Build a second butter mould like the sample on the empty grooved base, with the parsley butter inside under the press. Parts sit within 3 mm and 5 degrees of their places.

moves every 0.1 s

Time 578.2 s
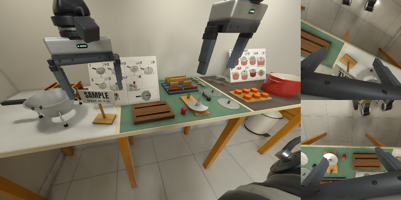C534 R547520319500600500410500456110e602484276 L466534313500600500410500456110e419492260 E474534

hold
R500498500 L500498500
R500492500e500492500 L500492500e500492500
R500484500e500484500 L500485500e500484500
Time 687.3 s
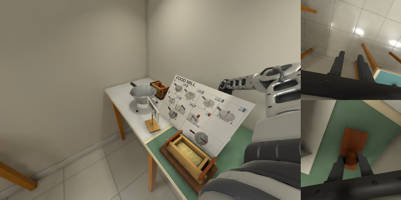C534 R612615379500600500522500597031e598528315 L369549251500600500424500435030e381524187 E467534

R500492500
R500483500
R500471499
R499461500
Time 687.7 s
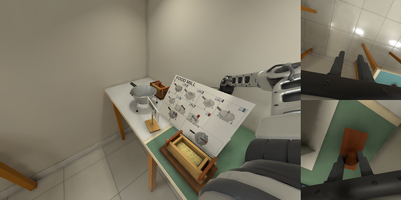C534 R612608379500600500522500597031e600526313 L369549251500600500424500435030e381524187 E467534

R498454499e506480490
R498448499
R497444499
R495445498500501500500
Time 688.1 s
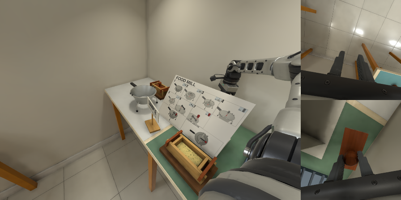C534 R611587378500600500522500597031e602516308 L369549251500600500424500435030e381524187 E467534

R493446497
R491446496
R487447495499501500500
R484448495
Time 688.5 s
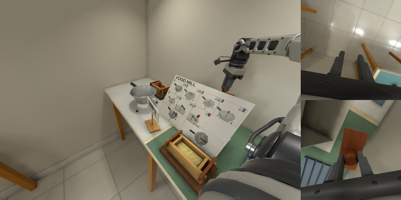C534 R607564377500600500524500597031e600505305 L369549251500600500424500435030e381524187 E467534

R480450493500502500500
R476452491500502500500
R470456489500503500500
R465462487500503500500
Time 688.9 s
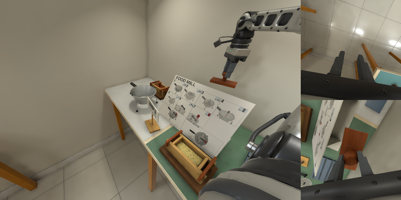C534 R597543373500600500527500596031e596495301 L369549251500600500424500435030e381524187 E467534

R459469485500503501500
R456477483500504501500
R452486482500504500500
R450493481500504500500
